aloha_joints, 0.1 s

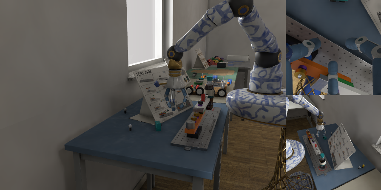R joints -66 47 -52 109 48 50 74, 451 196 118, -1 -1 -100, 8 -100 1, 46, tips 0 -31 146, 27 15 147, -27 14 147. Torso joints 587. Base. Camera 154 1279 445, 38 -89 -24, -92 -39 -2
[-1.148, 0.815, -0.904, 1.906, 0.833, 0.870, 1.295, 0.32, 0.000, -0.031, 0.146, 0.027, 0.015, 0.147, -0.027, 0.014, 0.147, 0.587, 0.000, 0.000, 0.000]

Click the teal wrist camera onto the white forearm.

[-1.022, 0.909, -0.774, 1.717, 0.813, 0.868, 1.068, 0.33, 0.000, -0.032, 0.147, 0.028, 0.016, 0.147, -0.027, 0.015, 0.147, 0.587, 0.000, 0.000, 0.000]
